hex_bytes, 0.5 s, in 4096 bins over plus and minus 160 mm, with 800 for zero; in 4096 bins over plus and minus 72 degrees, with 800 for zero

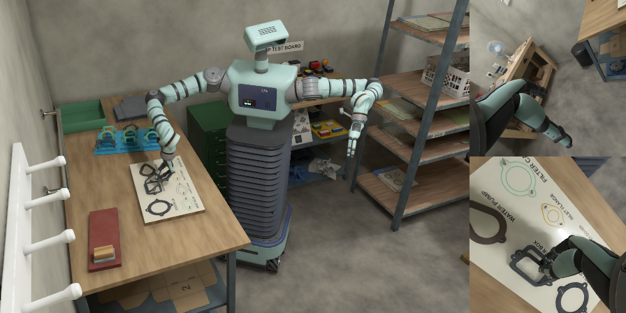R -329 1061 1456, -70 67 -24, 64 74 18, 0, tips 12 35 104, 18 44 106, 3 46 105. L 497 902 1454, 0 100 0, 28 0 96, 81, tips 13 10 103, 18 -89 104, 3 -89 105. Base. Camera 1126, 1 54 84, 100 -1 0

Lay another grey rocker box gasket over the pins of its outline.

7FB9198B27FB7D6804FFF800800800800800800800800800800800800800800800000800800800800800800800800800800800800
